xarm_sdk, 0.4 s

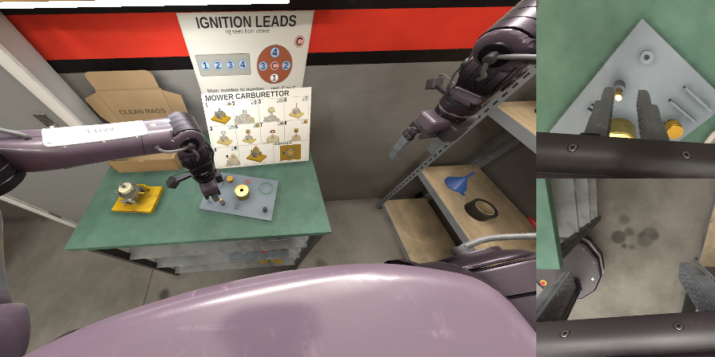R 390 -475 267, 0 0 -100, 0 -100 0, 110. L 470 113 78, 0 0 -100, 97 25 0, 24. Base. Camera 127 -16 630, 56 -10 -82, -18 -98 0
right.set_servo_cartesian([390.1, -475.1, 266.5, -179.9, 0.2, 0.0])
right.set_gripper_position(850)
left.set_servo_cartesian([469.9, 112.7, 77.9, 179.8, -0.1, 104.7])
left.set_gripper_position(184)
base.move(0.0, 0.0, 0.0)

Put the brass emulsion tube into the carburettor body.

right.set_servo_cartesian([389.8, -474.3, 266.8, -179.9, 0.1, 0.0])
left.set_servo_cartesian([465.7, 97.3, 72.6, 179.8, -0.1, 105.2])
base.move(0.0, 0.1, 0.0)
